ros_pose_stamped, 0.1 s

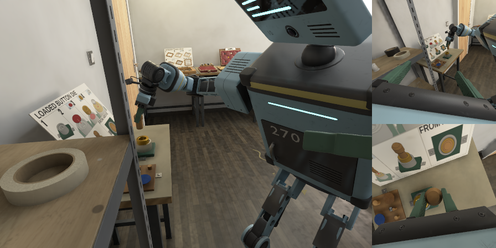R 381 -552 135, 32 -25 -91, -61 -79 0, 37. L 406 145 314, 20 -97 -16, -90 -12 -42, 110. Base. Camera 682 225 449, -53 -75 -40, -80 59 -5
right_pose: {position: {x: 0.3807, y: -0.5525, z: 0.1346}, orientation: {x: 0.926, y: -0.317, z: 0.196, w: 0.067}}
right_gripper: {position: 0.0366}
left_pose: {position: {x: 0.4063, y: 0.1450, z: 0.3138}, orientation: {x: 0.474, y: -0.598, z: 0.578, w: 0.288}}
left_gripper: {position: 0.1100}
base: {forward: 0.0000, left: 0.0000, turn_left: 0.000}

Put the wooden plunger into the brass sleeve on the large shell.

right_pose: {position: {x: 0.3768, y: -0.5083, z: 0.1365}, orientation: {x: 0.926, y: -0.317, z: 0.193, w: 0.065}}
right_gripper: {position: 0.0312}
